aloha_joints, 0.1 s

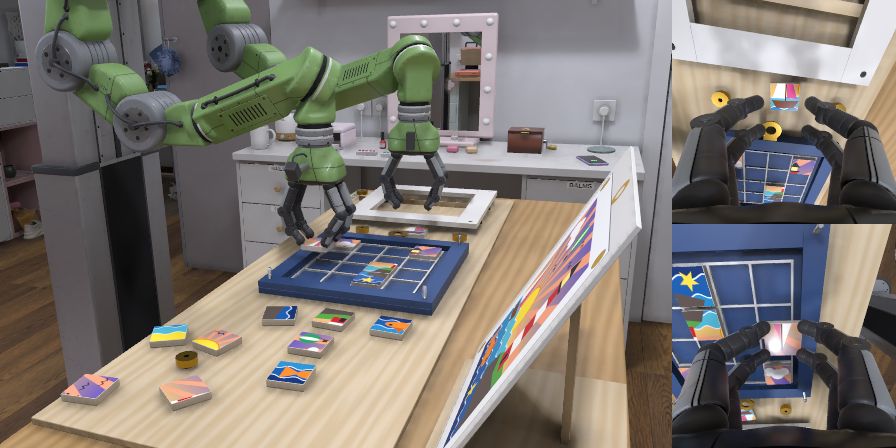R joints -2 -16 57 69 123 143 -54, 472 -188 72, -1 -1 -100, -100 1 1, 28, tips 18 -22 146, 18 22 146, -18 22 146, -18 -25 146. L joints -18 21 30 56 129 136 -27, 574 39 81, 0 0 -100, 99 11 0, 43, tips 18 29 147, 18 -30 147, -18 -29 147, -18 30 147. Torso joints 790. Base. Camera 884 -1132 400, -36 89 -29, 93 36 -3
[-0.312, 0.368, 0.518, 0.975, 2.252, 2.367, -0.464, 0.34, 0.018, 0.029, 0.147, 0.018, -0.030, 0.147, -0.018, -0.029, 0.147, -0.018, 0.030, 0.147, -0.033, -0.276, 1.000, 1.200, 2.148, 2.498, -0.944, 0.22, 0.018, -0.022, 0.146, 0.018, 0.022, 0.146, -0.018, 0.022, 0.146, -0.018, -0.025, 0.146, 0.790, 0.000, 0.000, 0.000]

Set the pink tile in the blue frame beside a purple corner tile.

[-0.312, 0.367, 0.519, 0.976, 2.252, 2.368, -0.464, 0.34, 0.018, 0.030, 0.147, 0.018, -0.030, 0.147, -0.018, -0.030, 0.147, -0.018, 0.030, 0.147, -0.106, -0.205, 0.920, 1.191, 2.191, 2.451, -0.839, 0.11, 0.018, -0.006, 0.140, 0.018, 0.000, 0.137, -0.018, -0.002, 0.136, -0.018, 0.000, 0.137, 0.790, 0.000, 0.000, 0.000]
